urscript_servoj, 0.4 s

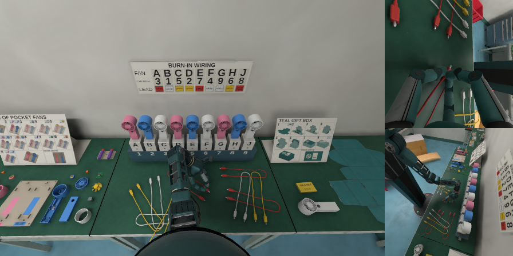R joints -9 26 66 -41 -93 -166, 441 -68 49, -57 -47 -67, -81 45 37, 1, tips 0 -13 150, 1 0 143, -12 7 150. Torso joints 716. Base. Head 0 46. Camera 111 0 812, 70 0 -72, 0 -100 0
servoj([-0.1657, 0.4451, 1.1552, -0.7165, -1.6158, -2.9053])
rq_move(252)
set_thumb([0.000, -0.013, 0.150])
set_index([0.001, 0.000, 0.143])
set_middle([-0.012, 0.007, 0.150])
set_torso([0.716])
set_base([0.000, 0.000, 0.0000])
set_head([0.0012, 0.7985])

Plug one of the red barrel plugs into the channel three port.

servoj([-0.1503, 0.4351, 1.2245, -0.6933, -1.6433, -2.8223])
rq_move(255)
set_thumb([0.000, 0.005, 0.140])
set_index([-0.005, -0.003, 0.140])
set_middle([0.010, -0.008, 0.134])
set_base([0.000, 0.000, 0.0001])
